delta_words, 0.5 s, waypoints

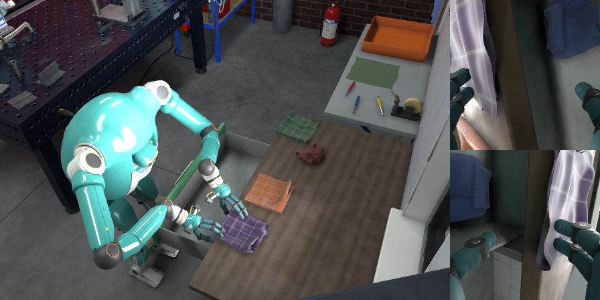R -92 1317 857, 81 55 -21, 53 -84 -14, 63, tips 0 -41 146, 12 40 146, -12 39 146. L -13 1331 970, 49 68 -54, -48 73 49, 115, tips 0 66 146, 12 -66 146, -12 -66 146. Base. Camera 2078, -3 70 71, 100 4 0

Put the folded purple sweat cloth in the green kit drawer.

R left 3 down 2 away 1 tipaway 0 close 15t500500500i500494500m500496500 L left 4 down 1 away 3 tipaway 0 close 16t500498501i500505501m500505501 B500500500
